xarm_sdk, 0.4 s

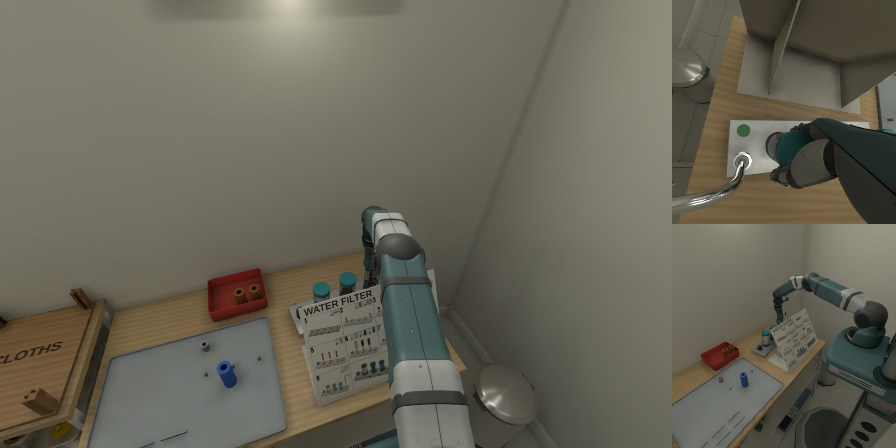R 708 -233 138, 49 -35 -80, -65 46 -60, 71, tips 15 42 125, 23 126 114, 3 128 119. Base. Camera 21 146 940, 74 -25 -62, -32 -95 0
arm.set_servo_cartesian([708.3, -232.8, 138.4, -142.9, 0.0, -125.2])
arm.set_gripper_position(625)
arm.move_thumb(15.0, 41.5, 124.8)
arm.move_index(23.0, 126.1, 113.6)
arm.move_middle(3.2, 128.2, 119.4)
base.move(0.0, 0.0, 0.0)

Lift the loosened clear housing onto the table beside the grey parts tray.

arm.set_servo_cartesian([710.4, -230.6, 139.2, -142.9, 0.0, -120.7])
arm.set_gripper_position(492)
arm.move_thumb(16.1, 50.6, 121.6)
arm.move_index(22.6, 123.2, 115.4)
arm.move_middle(3.3, 126.5, 120.5)
